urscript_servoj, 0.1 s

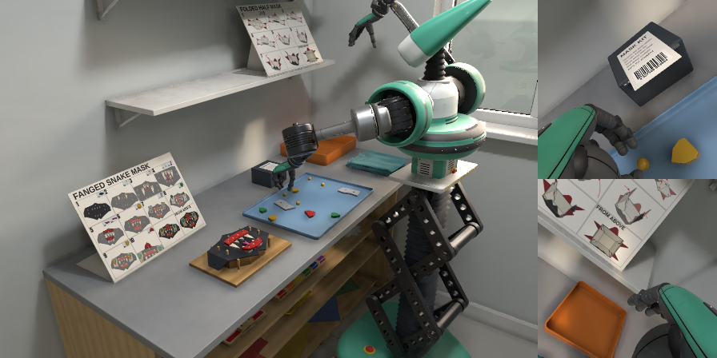R joints 106 53 -53 80 -104 104 -164, 509 -333 570, 0 0 -100, 99 10 0, 96, tips 15 -12 123, 21 106 124, 4 106 125, -13 107 122, -28 104 102. L joints 73 43 -102 97 31 -58 87, 524 159 46, 1 -1 -100, -99 -15 -1, 24, tips 15 -27 124, 24 -66 126, 6 -66 125, -10 -40 66, -21 -39 59. Torso joints 352. Base. Camera -637 1414 827, 65 -65 -40, -71 -70 -2
servoj([1.8473, 0.9299, -0.9310, 1.3921, -1.8084, 1.8077, -2.8624]) # right
rq_move(0) # right
set_thumb([0.015, -0.012, 0.123]) # right
set_index([0.021, 0.106, 0.124]) # right
set_middle([0.004, 0.106, 0.125]) # right
set_ring([-0.013, 0.107, 0.122]) # right
set_little([-0.028, 0.104, 0.102]) # right
servoj([1.2742, 0.7572, -1.7810, 1.6940, 0.5430, -1.0169, 1.5174]) # left
rq_move(191) # left
set_thumb([0.015, -0.027, 0.124]) # left
set_index([0.024, -0.066, 0.126]) # left
set_middle([0.006, -0.066, 0.125]) # left
set_ring([-0.010, -0.040, 0.066]) # left
set_little([-0.021, -0.039, 0.059]) # left
set_torso([0.352])
set_base([0.000, 0.000, 0.0000])

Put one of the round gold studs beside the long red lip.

servoj([1.2566, 0.7494, -1.7824, 1.6691, 0.5288, -0.9975, 1.5214]) # left
set_middle([0.006, -0.067, 0.125]) # left
